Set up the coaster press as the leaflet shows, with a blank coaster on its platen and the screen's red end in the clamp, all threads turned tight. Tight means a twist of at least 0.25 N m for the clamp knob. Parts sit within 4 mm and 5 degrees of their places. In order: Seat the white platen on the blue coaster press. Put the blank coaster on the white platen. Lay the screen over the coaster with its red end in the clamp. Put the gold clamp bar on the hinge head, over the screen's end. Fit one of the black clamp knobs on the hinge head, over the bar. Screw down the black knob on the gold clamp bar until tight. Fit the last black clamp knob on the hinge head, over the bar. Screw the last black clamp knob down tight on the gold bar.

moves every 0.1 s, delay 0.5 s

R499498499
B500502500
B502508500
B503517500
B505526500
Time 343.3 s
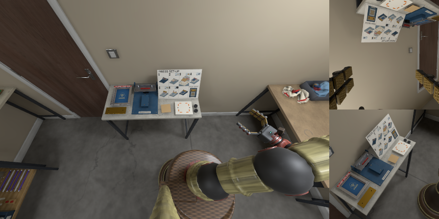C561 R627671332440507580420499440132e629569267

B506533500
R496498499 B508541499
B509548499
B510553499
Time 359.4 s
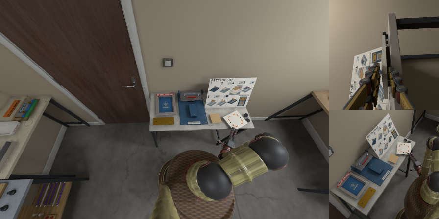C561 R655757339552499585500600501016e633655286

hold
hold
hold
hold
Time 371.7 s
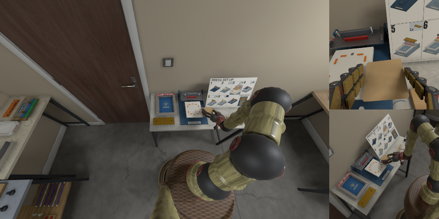C561 R597735377489564576599510505092e594588306

R479511506501500500500
R491511502
R498506500
hold
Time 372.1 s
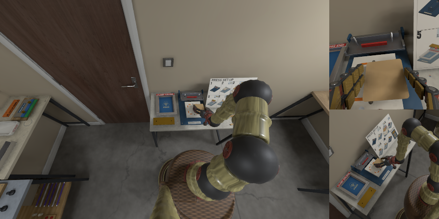C561 R578732384491565576599510503092e578585311

R501498498
hold
hold
hold
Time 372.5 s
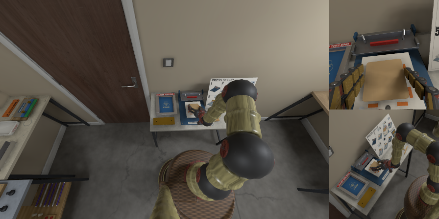C561 R570737386492564576600510503092e571589315

hold
R501499500
hold
hold
hold
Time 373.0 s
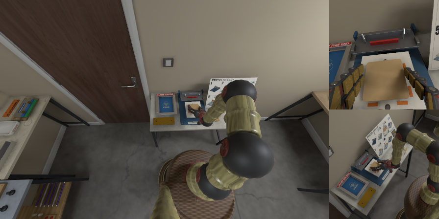C561 R570737386492564576599510503092e571590315

R500499498
R501502498
R501504499500501501500
R501504500
R501503499
R501503498
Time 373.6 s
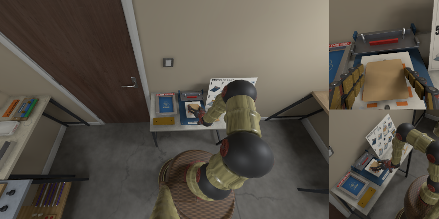C561 R570737387492564576599510503092e571590315

R500504498
R500504499
R500498499
hold
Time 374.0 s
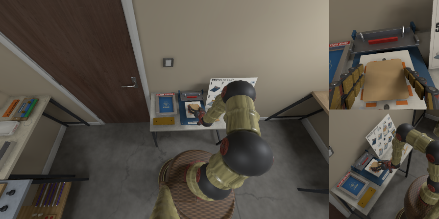C561 R571739387492564576599511502092e571591316

hold
hold
hold
hold
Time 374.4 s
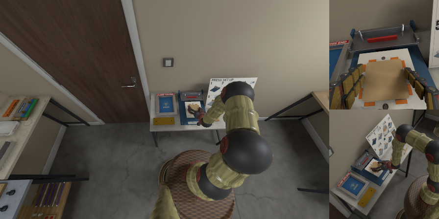C561 R571741387492564577599510502092e571593317

R500499499500500500512
hold
hold
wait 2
R500498499
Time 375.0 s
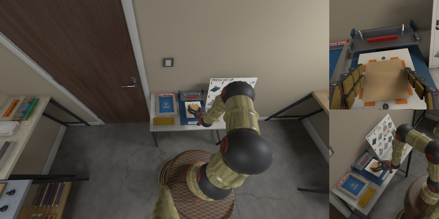C561 R571740386492564576599511502092e572593316

hold
hold
R499489499
R495479500500500500494
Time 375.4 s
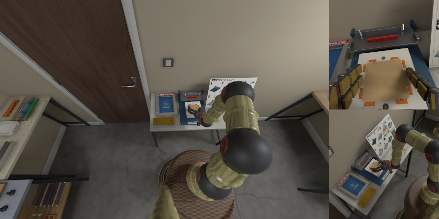C561 R571741386492564576599510502103e572593317

R480475504
R463479507500500499485
R448485511500500498500
R440491512500499498475
R437496513500499498500
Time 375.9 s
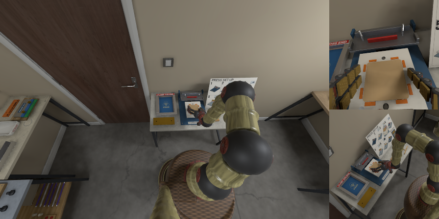C561 R571739386492564576599511502105e571592316

R438498512500499498477
R438500512
R438500513501498499485
R439502512
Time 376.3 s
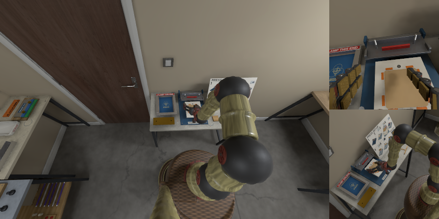C561 R556731390493564576600509502100e558584315

R439504512500499499484
R440506512500499499500
R441508511500499499488
R448511509500499499500
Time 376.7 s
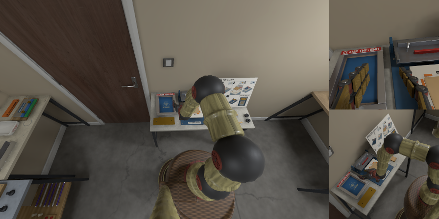C561 R530730396495565576600505502069e538585315

R458514508500498499500
R475515504
R489513502501499500500
R498507500
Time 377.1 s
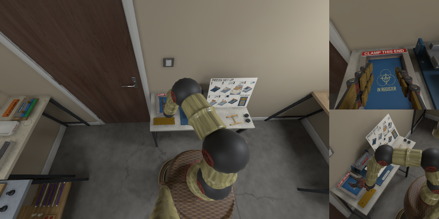C561 R503733402496565576600503504050e520589316

hold
hold
hold
hold
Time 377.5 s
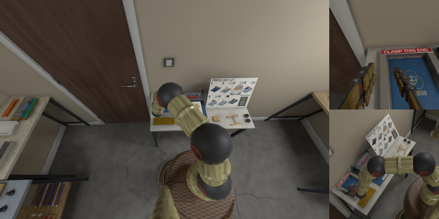C561 R486740405496565576600500505044e509597318

R501499499
hold
hold
R502498499
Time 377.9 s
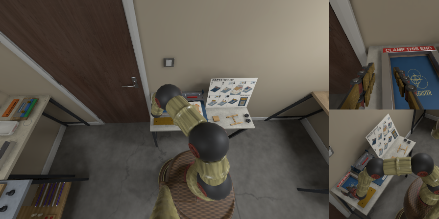C561 R484742406496564577600500505044e507600319

hold
hold
hold
R503505499
R504512499
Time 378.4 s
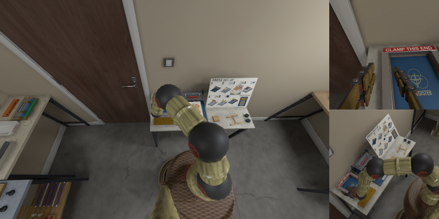C561 R484742406496564577600500505044e507600319

R504518499
R503518499500500500500
R502516498
R501511498
